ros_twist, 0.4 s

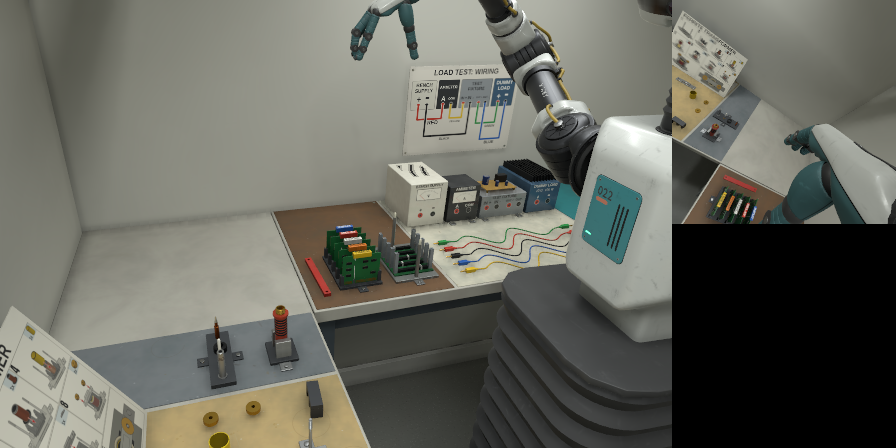R 275 -460 573, 0 0 -100, 100 0 0, 96, tips 15 -12 123, 21 106 124, 4 106 125, -13 107 122, -28 104 102. Base. Camera 602 529 705, -20 -87 -45, -98 22 3

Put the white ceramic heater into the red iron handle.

twist: {linear: {x: -0.001, y: 0.000, z: 0.000}, angular: {x: 0.00, y: 0.00, z: 0.00}}
gripper: {position: 0.096}
thumb: {thumb_x: 0.000, thumb_y: 0.000, thumb_z: 0.000}
index: {index_x: 0.000, index_y: 0.000, index_z: 0.000}
middle: {middle_x: 0.000, middle_y: 0.000, middle_z: 0.000}
ring: {ring_x: 0.000, ring_y: 0.000, ring_z: 0.000}
little: {little_x: 0.000, little_y: 0.000, little_z: 0.000}
cmd_vel: {linear: {x: -0.010, y: 0.026}, angular: {z: 0.357}}
